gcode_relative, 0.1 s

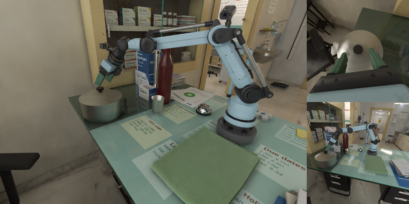R 622 -57 190, 57 -16 -81, -27 -96 0, 66. Camera 310 598 428, 10 -89 -45, -99 -12 3

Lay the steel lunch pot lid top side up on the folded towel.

G91 G1 X0.6 Y0.1 Z-0.7
